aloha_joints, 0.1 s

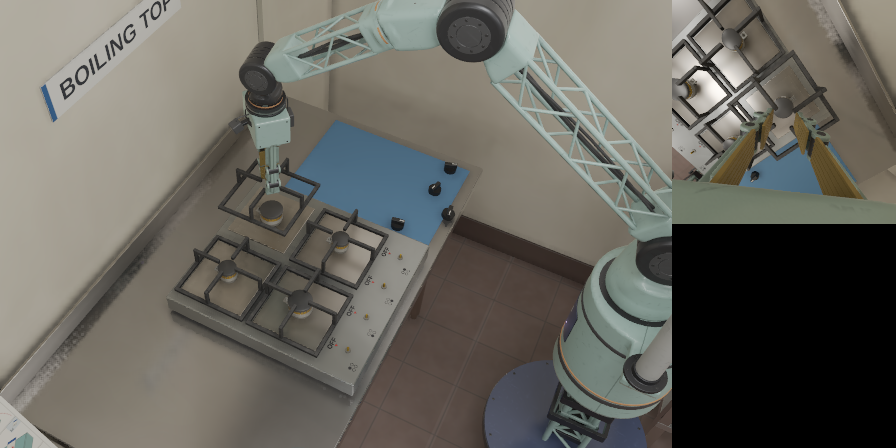R joints -8 46 79 0 55 -38, 930 129 1038, 0 0 -100, 71 -70 0, 42. Torso joints 160. Camera 269 1171 2376, 26 -57 -78, -89 -45 3
[-0.141, 0.799, 1.384, 0.005, 0.956, -0.655, 0.24, 0.160]

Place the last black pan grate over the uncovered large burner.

[-0.145, 0.833, 1.409, -0.001, 0.897, -0.639, 0.17, 0.161]
